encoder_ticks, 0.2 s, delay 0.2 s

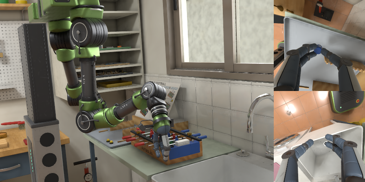R joints 58 -11 128 -27 -87 -141, 217 -534 198, 0 0 -100, 24 97 0, 31, tips 0 -24 145, 12 24 146, -12 24 146. L joints 57 17 76 30 -64 130, 420 647 78, 0 0 -100, 97 22 0, 9, tips 0 12 143, 12 -15 146, -12 -13 146. Torso joints 790. Base. Camera -342 -1465 589, 45 88 -13, 89 -46 -7
2711,1925,3508,1738,1056,449,31,0,-24,145,12,24,146,-12,24,146,2693,2240,2910,2386,1316,3527,9,0,12,143,12,-15,146,-12,-13,146,790,0,0,2048

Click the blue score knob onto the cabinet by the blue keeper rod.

2711,1925,3508,1738,1056,449,32,0,-25,145,12,24,146,-12,23,147,2597,2146,3123,2372,1192,3571,0,0,-13,129,12,11,134,-12,10,134,790,0,0,2048
